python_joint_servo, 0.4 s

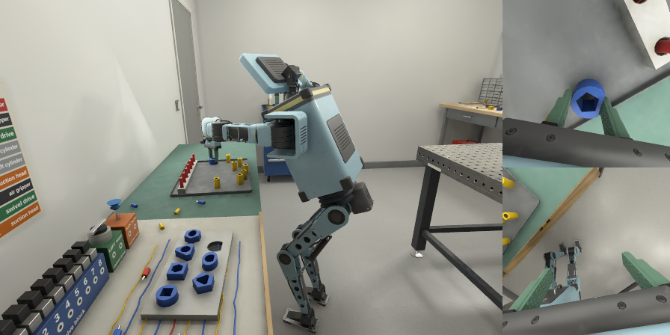R joints 160 66 -85 123 -49 115 -113, 307 -303 331, 0 0 -100, 0 -100 0, 110. L joints 115 -2 -93 46 -89 86 122, 622 3 35, 0 0 -100, 96 -27 0, 44. Torso joints 401. Base. Camera -381 1263 528, 48 -81 -33, -87 -49 -4
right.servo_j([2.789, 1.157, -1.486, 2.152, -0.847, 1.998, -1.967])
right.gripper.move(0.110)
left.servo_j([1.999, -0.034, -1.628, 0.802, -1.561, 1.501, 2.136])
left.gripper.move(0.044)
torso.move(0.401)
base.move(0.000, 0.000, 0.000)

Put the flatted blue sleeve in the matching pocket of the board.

right.servo_j([2.789, 1.157, -1.486, 2.153, -0.846, 1.998, -1.966])
left.servo_j([2.021, -0.008, -1.620, 0.850, -1.553, 1.520, 2.150])
left.gripper.move(0.033)
